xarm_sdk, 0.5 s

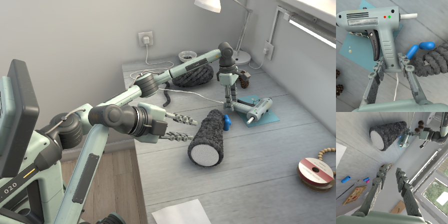R 460 336 261, 38 73 -57, -4 62 78, 26. L 449 765 53, 24 0 -97, 1 -100 1, 36. Camera 687 -90 718, -43 64 -64, 84 53 -4
right.set_servo_cartesian([460.2, 335.6, 260.5, 126.0, 15.3, 163.5])
right.set_gripper_position(190)
left.set_servo_cartesian([448.9, 765.3, 52.7, 179.6, -14.0, 0.8])
left.set_gripper_position(262)

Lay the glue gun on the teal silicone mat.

right.set_servo_cartesian([460.1, 335.3, 260.8, 125.9, 15.3, 163.5])
left.set_servo_cartesian([448.5, 765.2, 33.3, 179.6, -14.5, 0.7])
left.set_gripper_position(0)
